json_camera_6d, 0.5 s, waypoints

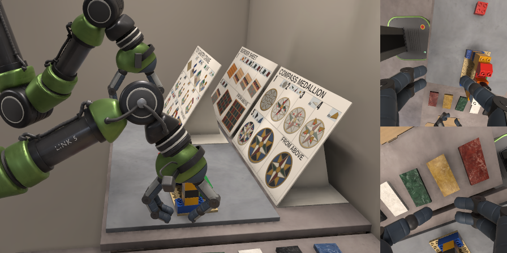R -19 174 703, -3 94 34, -99 -8 15, 29, tips 0 -24 129, 12 23 131, -12 23 130. L -129 -43 886, -7 95 31, 97 -1 25, 52, tips 0 35 145, 12 -34 146, -12 -34 146. Base. Camera 495, 3 -94 -34
{"right": {"position": [-0.019, 0.174, 0.703], "rotation": [-0.165, 0.333, -0.929, -0.986, -0.083, 0.145], "gripper": 0.029, "thumb": [0.000, -0.024, 0.129], "index": [0.012, 0.023, 0.131], "middle": [-0.012, 0.023, 0.130]}, "left": {"position": [-0.129, -0.043, 0.886], "rotation": [-0.240, -0.312, 0.919, 0.969, -0.013, 0.249], "gripper": 0.052, "thumb": [0.000, 0.035, 0.145], "index": [0.012, -0.034, 0.146], "middle": [-0.012, -0.034, 0.146]}, "base": [0.000, 0.000, 0.000]}

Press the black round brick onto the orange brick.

{"right": {"position": [-0.019, 0.175, 0.703], "rotation": [-0.165, 0.333, -0.929, -0.986, -0.083, 0.145], "gripper": 0.029, "thumb": [0.000, -0.024, 0.129], "index": [0.012, 0.023, 0.131], "middle": [-0.012, 0.023, 0.130]}, "left": {"position": [-0.133, -0.045, 0.887], "rotation": [-0.240, -0.316, 0.918, 0.968, -0.007, 0.250], "gripper": 0.053, "thumb": [0.000, 0.035, 0.145], "index": [0.012, -0.034, 0.146], "middle": [-0.012, -0.035, 0.147]}, "base": [0.000, 0.000, 0.000]}
